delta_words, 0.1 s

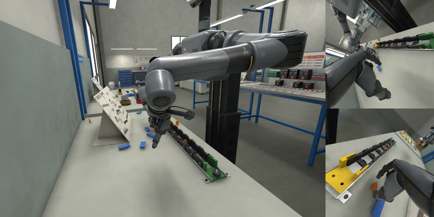R -61 369 929, 0 100 1, 49 1 -87, 21, tips 17 21 124, 26 73 125, 6 44 75, -13 40 67. L -22 245 512, -27 95 13, -21 7 -98, 54, tips 17 1 123, 28 -94 125, 6 -44 75, -13 -40 66. Base. Camera 410, -1 27 96, 100 3 0

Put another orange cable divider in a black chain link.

R left 1 down 9 tipaway 0 close 5t500504500i499495499m500500500r500500499 L right 0 open 1t500500500i499500500m500500500r500500500 B500500500
